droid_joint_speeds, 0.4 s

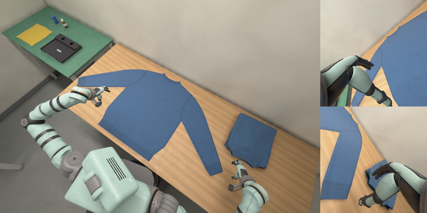R joints -20 67 60 112 117 -102 27, 339 -547 190, 0 0 -100, 100 5 0, 62, tips 13 2 105, 18 76 105, 3 76 105. L joints 70 91 -29 123 113 -102 84, 477 293 277, 0 0 -100, -100 0 0, 81, tips 13 10 103, 18 -89 104, 3 -90 105. Torso joints 189. Base. Camera 185 -165 1048, 41 13 -90, 33 -94 1

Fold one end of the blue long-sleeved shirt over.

[0.13, -0.23, -0.26, 0.02, 0.08, 0.02, -0.63, 0.23, 0.000, 0.000, 0.000, 0.000, 0.000, 0.000, 0.000, 0.000, 0.000, 0.00, 0.00, 0.00, 0.00, 0.00, 0.00, 0.00, 0.00, 0.000, 0.000, 0.000, 0.000, 0.000, 0.000, 0.000, 0.000, 0.000, 0.000, 0.000, 0.000, 0.000]
